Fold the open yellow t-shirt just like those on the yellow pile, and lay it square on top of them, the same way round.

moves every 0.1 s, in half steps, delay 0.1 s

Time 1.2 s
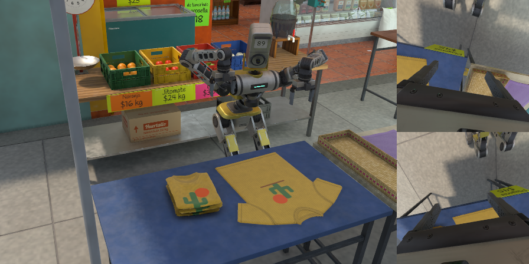C530 R530711723500600500593500538110e483680773 L636724730500600500592500538110e669681794

hold
B500500497
B500500489
B500500478
R498500500 L498500500 B500500466
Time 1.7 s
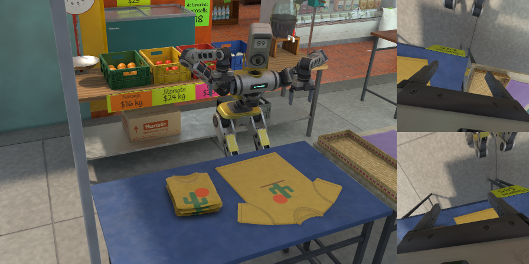C530 R528711724500600500593500536110e482680774 L634724729500600500593500536110e669681792

B500500455
B500500446
R498500502 L498500500 B500500439
B500500432
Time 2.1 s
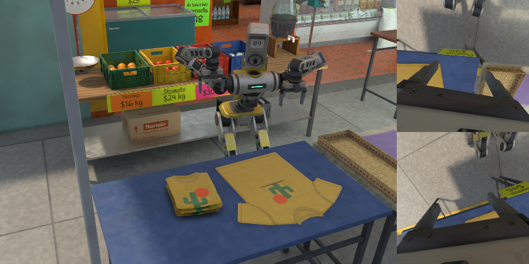C530 R511711734500600500598500520110e474680792 L617724722500600500598500521110e661681777

B500500426
B500500423
B500500421
L500500500 B500500421
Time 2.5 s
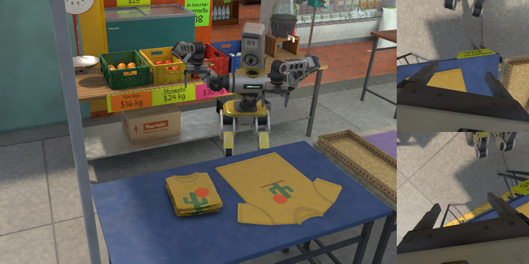C530 R493711750500600500600500500110e470680810 L595724716500600500600500501110e651681764

B500500422
B500500425
B500500430
B500500436
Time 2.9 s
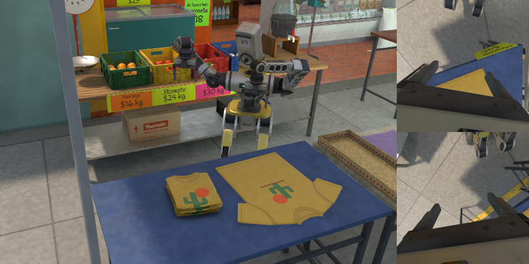C530 R478711771500600500597500478110e468680836 L569724716500600500598500478110e634681750

B500500444
B500500453
B500500463
R500500498 B500500473
